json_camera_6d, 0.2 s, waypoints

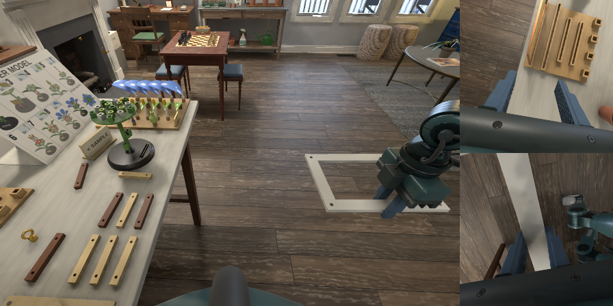R 331 114 456, 0 75 66, 0 66 -75, 26. L -807 122 301, -3 33 94, 100 2 3, 55. Base. Head 0 42. Camera 534, 0 -74 -67
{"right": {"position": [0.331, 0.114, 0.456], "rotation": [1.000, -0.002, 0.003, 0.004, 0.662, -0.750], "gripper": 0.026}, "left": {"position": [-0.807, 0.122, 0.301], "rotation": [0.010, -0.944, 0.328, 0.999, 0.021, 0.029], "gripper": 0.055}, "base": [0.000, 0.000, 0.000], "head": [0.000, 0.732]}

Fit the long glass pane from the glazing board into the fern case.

{"right": {"position": [0.331, 0.113, 0.455], "rotation": [1.000, -0.001, -0.006, -0.004, 0.660, -0.751], "gripper": 0.018}, "left": {"position": [-0.807, 0.123, 0.300], "rotation": [0.004, -0.944, 0.330, 0.999, 0.016, 0.035], "gripper": 0.055}, "base": [0.055, 0.007, -0.023], "head": [0.001, 0.732]}
